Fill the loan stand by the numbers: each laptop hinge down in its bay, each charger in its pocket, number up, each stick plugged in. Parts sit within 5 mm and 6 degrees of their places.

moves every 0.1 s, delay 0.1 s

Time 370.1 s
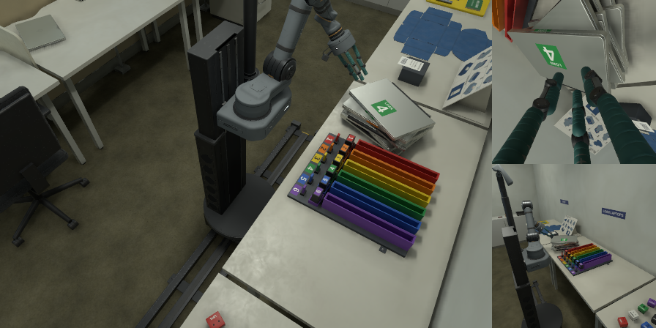C553 R629744562559571461440570538034e556649559

B500531500
B500524501
B500517501
B500510500
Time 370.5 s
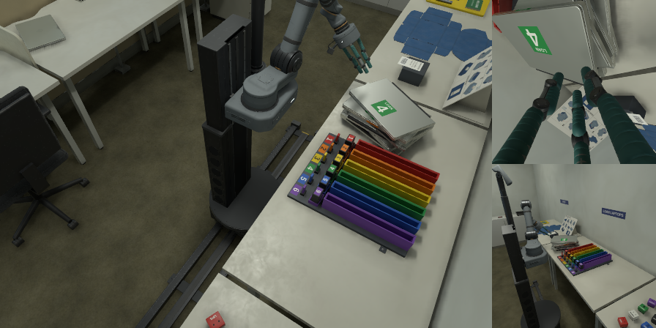C553 R634744570559571461440570538034e562649569

hold
hold
hold
hold
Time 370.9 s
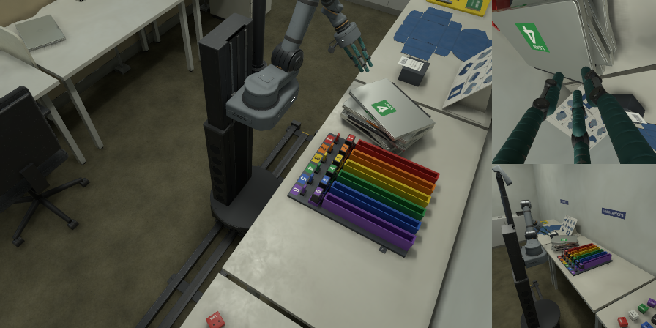C553 R634744571559571462440570538034e563649569

hold
R505499500500500501526
R509497497499500502500
R514492486497498505500
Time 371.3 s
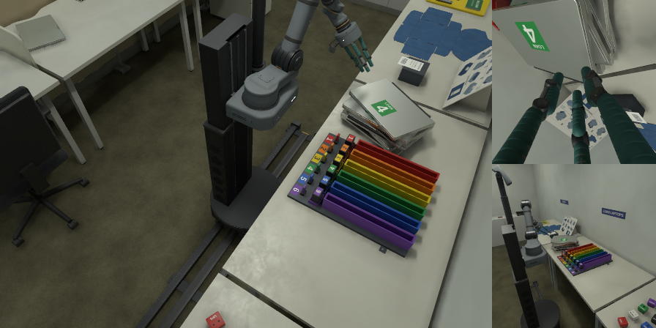C553 R636744570558572461439570538039e564649569

R518487474495496509500
R521483464493495512500
R523480459492494514500
R525479458491493515500
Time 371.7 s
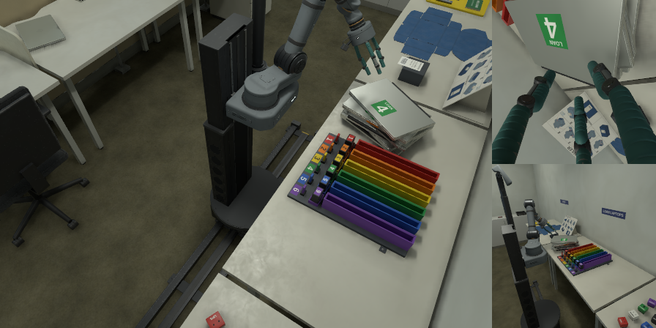C553 R645737556548577458425561527060e569648559

R525479458491493515500
R525479458491493515500
R524479458491493515500
R523480459491493514500
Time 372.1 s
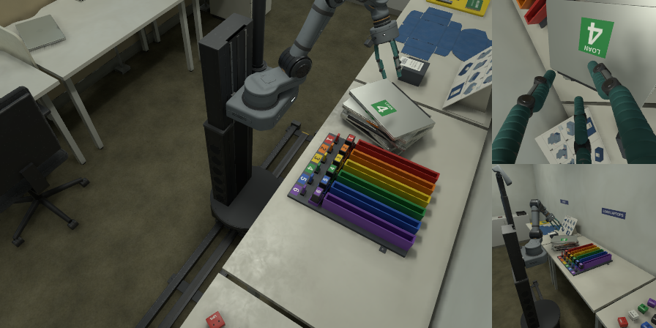C553 R656727538534581452411544512060e579650550

R522481462492494513500
R518485471493495510500
R512490481495496506500
R505495491497498502500
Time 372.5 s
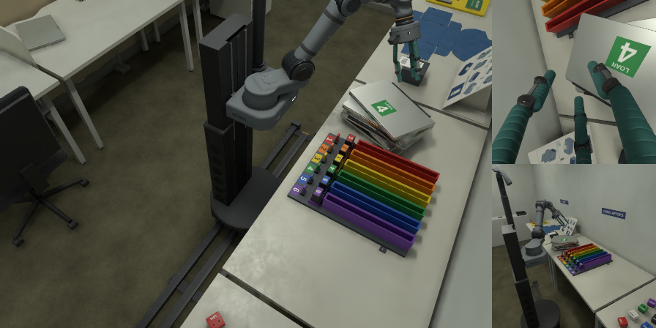C553 R663720524524581447404529502060e589654546

hold
hold
hold
R507508493
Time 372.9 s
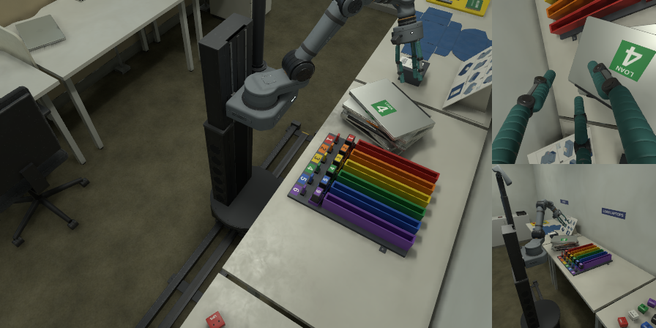C553 R664721524525581446405530501060e589654546

R513518483
R519527473
R522532468
R523534467
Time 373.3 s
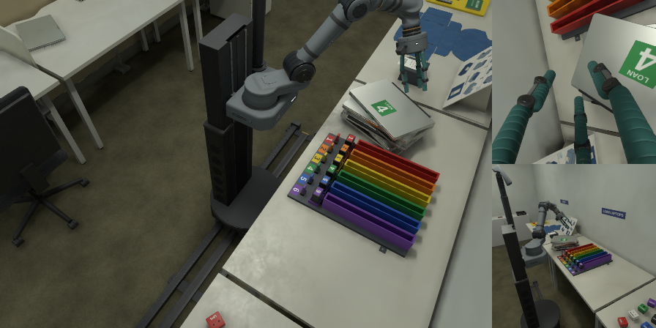C553 R671731514524581446404529502060e597658541

R524535467
R525536466
R525535466
R523535468500499500500
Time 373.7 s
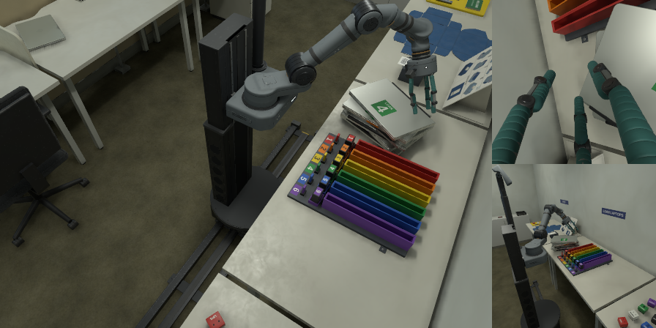C553 R682748497523581446404529502060e608667533

R520534473
R513532483
R506526495
R498515508
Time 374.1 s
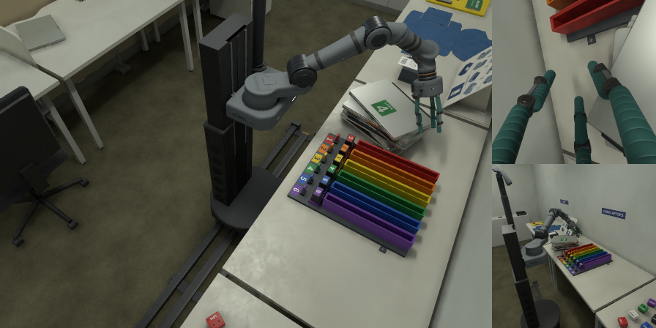C553 R687760491523581446404529502060e615676529

R492505517
R485501525
R479501530
R476501534
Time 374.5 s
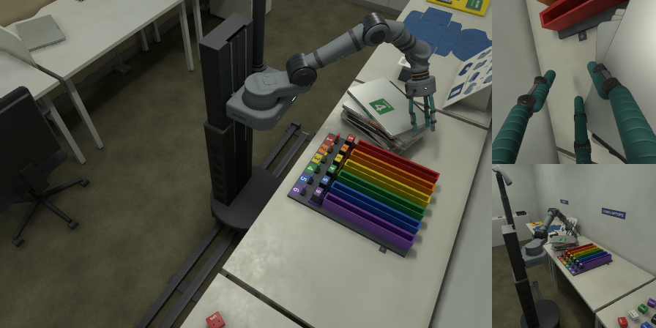C553 R681762500525580446405530501060e612672535

R476501534e486490525
R477501533
R477501532500501501500
R481499526
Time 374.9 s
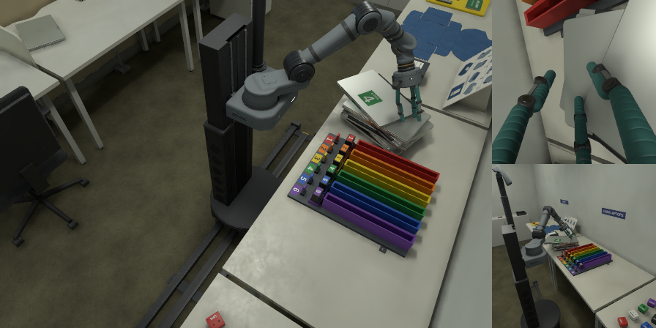C553 R672762513525580446405530501060e606668544

R486495519
R491485511499500501500
R491477511498500500500
R484481518494501498500
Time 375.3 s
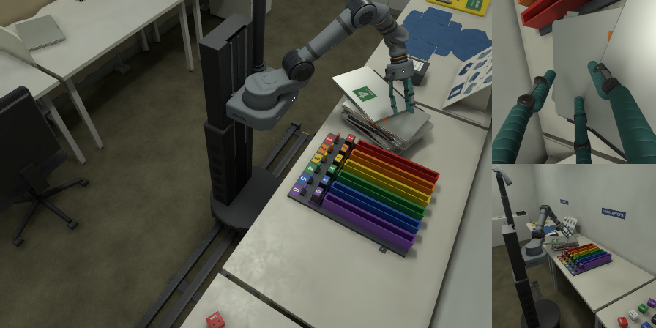C553 R667756520525579445405530500060e601664548

R475491528490501496500
R470497537487500494500
R467498540486500494500
R465499541486500494500
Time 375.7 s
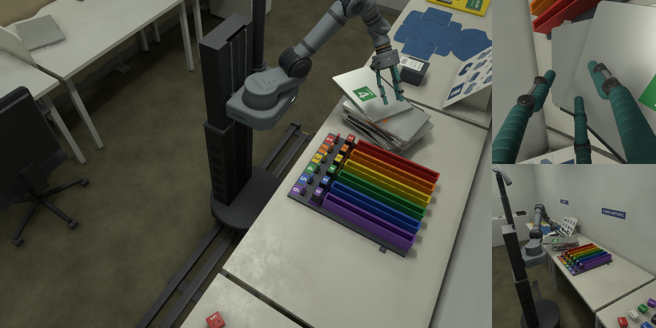C553 R655753534531567432407537494060e593664564

R465499540486501494500
R466499540486501495500
R466499541487500495500
R466499541487500494500
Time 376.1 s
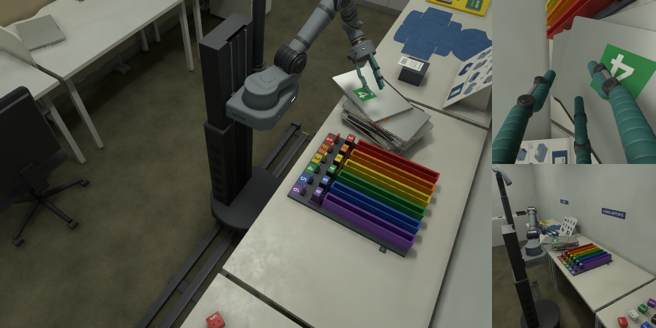C553 R640753552536549420411543486060e586671585

R466499541486500494500
R466501540486500495500
R466501541486500495500
R466502541487500494500
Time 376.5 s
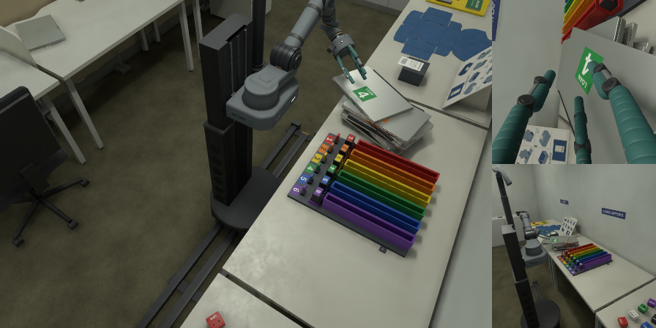C553 R625752570540528412415547476060e576685605

R466503541487500494500
R466503540486500494500
R468503537487500494500
R475503529490500495500
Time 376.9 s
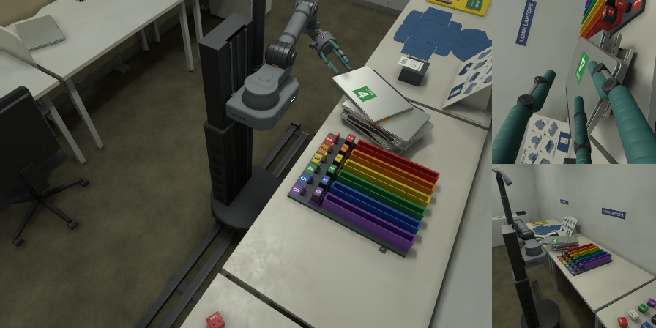C553 R609754589541505409420549466060e563705619

R483503519493500497500
R493501508
R499500501
hold
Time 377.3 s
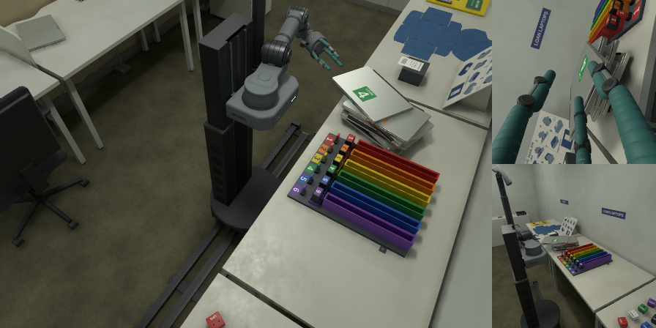C553 R606754593541500409421549464060e559713621

hold
R497508498500496500500
R493517495500492500500
R488526492500487500500
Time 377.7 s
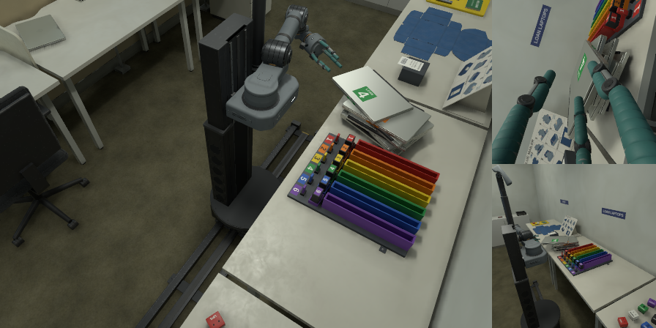C553 R604758592547499412423549459060e557713622

R487532489500485500500
R493527485501488500500
R504517480501493501500
R518507472502497501500
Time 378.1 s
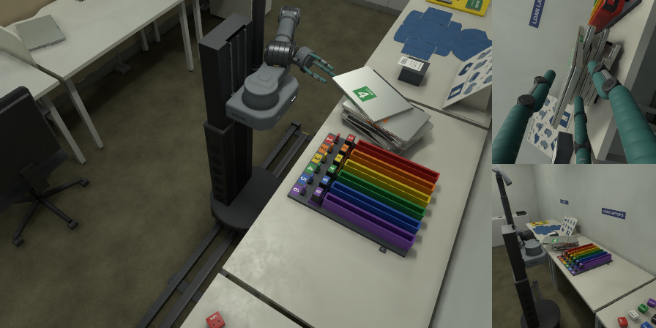C553 R602769585562498422432549445060e551715623

R527502466
R530499463
R529499465
R522499472
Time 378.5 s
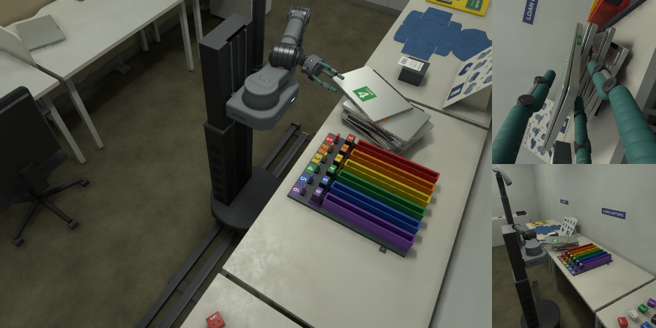C553 R614769570563500422432549445060e564711617

R515499480
R508500490
hold
R500500501
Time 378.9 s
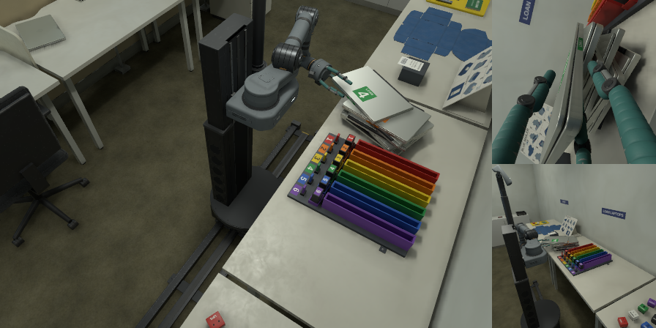C553 R618769564563500422432549445060e569711615

hold
R500500500500500500460
R500500500500500500460
R500500500499500500460
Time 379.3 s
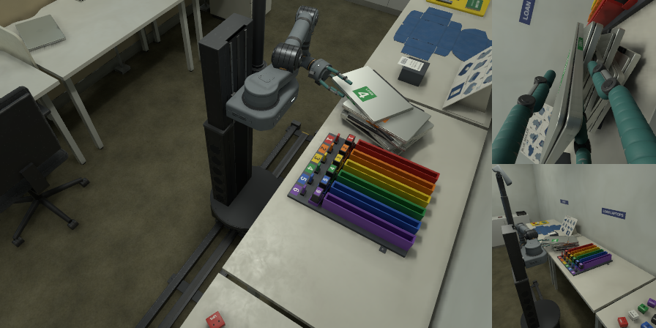C553 R618769564563500422432549445054e569711615

R500500500500500500460
R500500500500500500460
R500500500500500500462
hold
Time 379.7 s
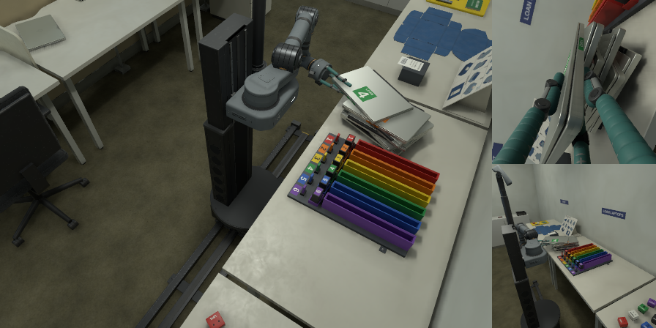C553 R618769564563500422432549445031e569711615

hold
hold
hold
hold
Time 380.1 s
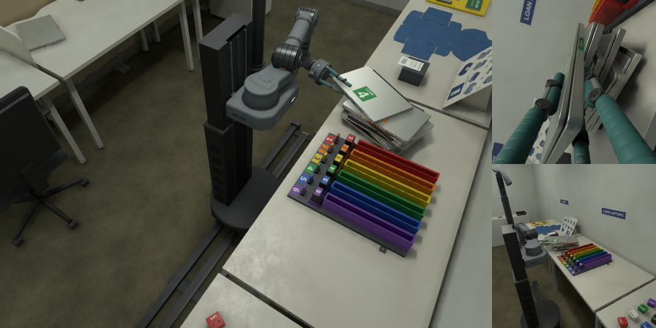C553 R618769564563500422432549445031e569711615

R500500500
R500499500
R500498500500500500500
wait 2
R501488499
R503476498500499502500e501472499
